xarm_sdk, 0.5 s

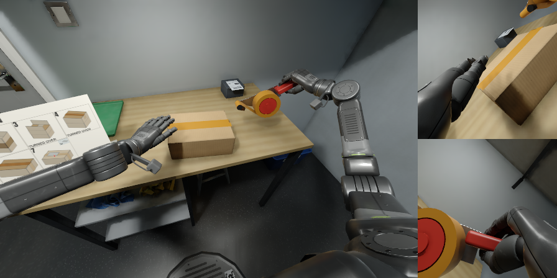R 594 -516 221, 69 10 -72, 67 30 68, 1, tips 14 37 122, 19 57 125, 5 48 121, -12 49 119, -29 52 108. L 500 15 122, 34 -23 -91, -75 52 -42, 29, tips 56 -104 74, 27 -143 97, 5 -153 102, -17 -144 98, -40 -123 85. Base. Head -17 43. Camera 96 -27 549, 66 -21 -72, -30 -95 1
right.set_servo_cartesian([594.1, -515.6, 220.8, 136.5, 8.0, 106.9])
right.set_gripper_position(5)
right.move_thumb(13.6, 37.1, 122.3)
right.move_index(19.0, 57.2, 125.4)
right.move_middle(4.6, 48.1, 120.6)
right.move_ring(-11.7, 49.5, 119.3)
right.move_little(-28.7, 52.3, 108.3)
left.set_servo_cartesian([499.5, 15.2, 122.4, -155.4, 0.1, -124.5])
left.set_gripper_position(258)
left.move_thumb(55.6, -104.0, 74.4)
left.move_index(26.8, -142.9, 96.9)
left.move_middle(4.5, -153.3, 102.0)
left.move_ring(-17.4, -144.5, 97.8)
left.move_little(-39.6, -122.9, 85.2)
base.move(0.0, 0.0, 0.0)
head.move(-17.3, 43.4)

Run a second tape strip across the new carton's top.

right.set_servo_cartesian([593.6, -545.8, 160.4, 143.7, -7.0, 92.2])
right.set_gripper_position(0)
right.move_thumb(15.6, 66.1, 109.4)
right.move_index(19.7, 33.5, 115.2)
right.move_middle(4.6, 47.9, 120.5)
right.move_ring(-11.7, 49.3, 119.2)
right.move_little(-29.6, 51.4, 108.3)
left.set_servo_cartesian([499.6, 15.5, 121.9, -155.5, 0.1, -124.6])
left.set_gripper_position(257)
left.move_thumb(55.5, -104.3, 74.5)
left.move_index(26.7, -142.9, 96.8)
left.move_middle(4.5, -153.8, 101.6)
left.move_ring(-17.3, -144.5, 97.8)
base.move(0.1, 0.0, 0.0)
head.move(-17.2, 43.4)
